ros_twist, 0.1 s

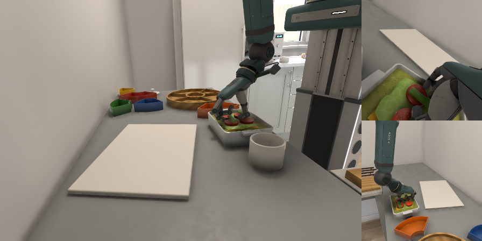R 468 35 44, 6 23 -97, 96 -29 0, 25, tips 16 19 106, 16 75 107, 7 43 74. Base. Camera 858 515 283, -39 -85 -36, -90 43 -4

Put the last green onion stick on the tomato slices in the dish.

twist: {linear: {x: 0.004, y: -0.003, z: 0.074}, angular: {x: 0.00, y: 0.00, z: 0.00}}
gripper: {position: 0.024}
thumb: {thumb_x: 0.000, thumb_y: 0.000, thumb_z: 0.000}
index: {index_x: 0.000, index_y: 0.000, index_z: 0.000}
middle: {middle_x: 0.000, middle_y: 0.000, middle_z: 0.000}
cmd_vel: {linear: {x: 0.000, y: 0.000}, angular: {z: 0.00}}
